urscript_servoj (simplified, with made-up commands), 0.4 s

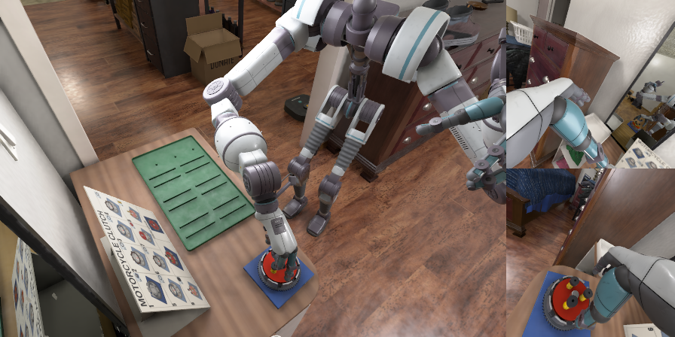R joints 89 13 -71 81 60 -57 -1, 777 208 123, 5 3 -100, 46 89 5, 69, tips 22 -3 153, 22 120 154, 9 54 93. L joints 47 56 24 138 52 -91 94, 598 408 557, 67 -50 -54, -64 -76 -9, 119, tips 21 13 152, 30 -130 154, 6 -130 154. Torso joints 449. Base. Camera 1135 363 899, -54 -41 -73, -64 76 5
right: servoj([1.5479, 0.2235, -1.2335, 1.4140, 1.0482, -0.9966, -0.0175])
right: rq_move(106)
right: set_thumb([0.022, -0.003, 0.153])
right: set_index([0.022, 0.120, 0.154])
right: set_middle([0.009, 0.054, 0.093])
left: servoj([0.8198, 0.9816, 0.4222, 2.4061, 0.9048, -1.5885, 1.6331])
left: rq_move(0)
left: set_thumb([0.021, 0.013, 0.152])
left: set_index([0.030, -0.130, 0.154])
left: set_middle([0.006, -0.130, 0.154])
set_torso([0.449])
set_base([0.000, 0.000, 0.0000])

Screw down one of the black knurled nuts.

right: servoj([1.5580, 0.2422, -1.2428, 1.3992, 1.2352, -0.9597, -0.3596])
right: rq_move(157)
right: set_thumb([0.022, 0.015, 0.153])
right: set_index([0.021, 0.103, 0.155])
right: set_middle([0.009, 0.054, 0.092])
left: servoj([0.8229, 0.9835, 0.4211, 2.4062, 0.9058, -1.5895, 1.6347])
set_base([0.000, 0.000, 0.0001])
